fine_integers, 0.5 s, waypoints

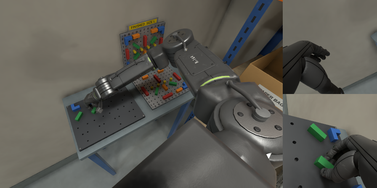R 519 -80 910, 0 0 -100, 80 60 0, 11, tips 13 28 104, 20 51 106, 5 51 105, -9 34 54, -18 33 49. L 460 221 1208, 0 0 -100, -100 0 0, 81, tips 13 10 103, 18 -89 104, 3 -90 105, -11 -90 102, -24 -88 86. Base. Head -39 53. Camera 112 -45 1480, 47 -38 -80, -62 -78 0
51866,-7971,90959,14026,28068,-25,1061,1260,2769,10442,1989,5077,10579,520,5103,10511,-872,3380,5419,-1794,3269,4891,46006,22091,120843,22207,-22203,-26,8060,1264,1034,10330,1774,-8904,10426,332,-8953,10525,-1054,-9009,10211,-2367,-8787,8574,0,0,0,-6720,9238

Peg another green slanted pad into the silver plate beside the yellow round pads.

51801,-8116,92742,14020,28070,-36,0,1458,4394,9767,1820,3927,10181,450,4207,10140,-861,3376,5041,-1753,3314,4521,46005,22085,120847,22205,-22200,-18,8060,1263,1034,10330,1774,-8903,10426,332,-8953,10525,-1054,-9009,10211,-2367,-8787,8574,-14,-9,-1,-6719,9236
